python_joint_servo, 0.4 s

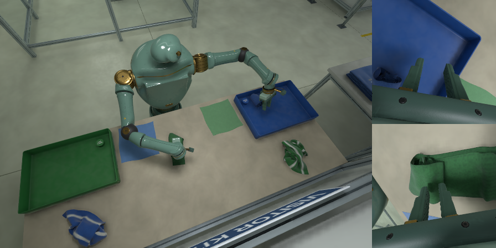R joints 87 15 -76 71 148 -132 29, 495 -55 60, -46 11 -88, 86 -19 -48, 18. L joints 135 94 -110 99 108 -95 53, 478 585 174, 40 13 -91, 33 -94 1, 36. Torso joints 230. Base. Camera 858 -163 1094, -42 19 -89, 34 94 4
right.servo_j([1.523, 0.258, -1.327, 1.242, 2.575, -2.299, 0.508])
right.gripper.move(0.018)
left.servo_j([2.359, 1.637, -1.925, 1.725, 1.893, -1.652, 0.928])
left.gripper.move(0.036)
torso.move(0.230)
base.move(0.000, 0.000, 0.000)

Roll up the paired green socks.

right.servo_j([1.567, 0.355, -1.341, 1.645, 2.370, -2.173, 0.725])
right.gripper.move(0.040)
left.servo_j([2.359, 1.637, -1.924, 1.724, 1.894, -1.653, 0.928])
